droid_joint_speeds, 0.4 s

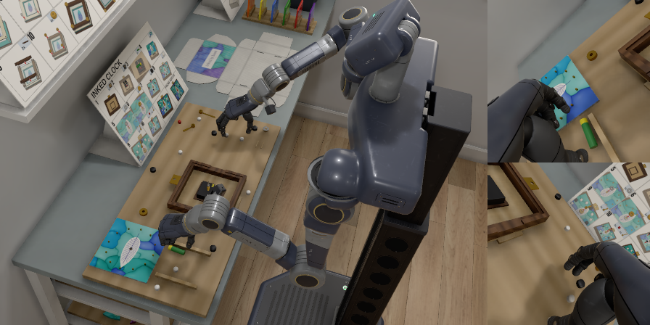R joints 74 84 -117 113 52 -35 33, 433 -235 93, 0 0 -100, 91 41 0, 67, tips 15 6 125, 24 88 126, 6 88 126, -10 41 66, -21 39 59. L joints 3 5 5 113 6 -82 -10, 453 222 82, 0 0 -100, -100 6 0, 36, tips 15 -11 124, 15 -82 125, 6 -43 74, -10 -40 66, -21 -39 60. Torso joints 609. Base. Camera 95 982 1330, 16 -65 -74, -95 -30 6

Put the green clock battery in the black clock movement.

[0.00, -0.01, 0.00, 0.00, -0.01, 0.00, 0.00, 0.30, 0.000, 0.000, 0.000, 0.000, 0.000, 0.000, 0.000, 0.000, 0.000, 0.000, 0.000, 0.000, 0.000, 0.000, 0.000, 0.00, -0.03, 0.00, -0.05, 0.02, 0.07, -0.03, 0.62, 0.000, 0.000, 0.000, 0.000, 0.000, 0.000, 0.000, 0.000, 0.000, 0.000, 0.000, 0.000, 0.000, 0.000, 0.000, 0.000, 0.000, 0.000, 0.000]
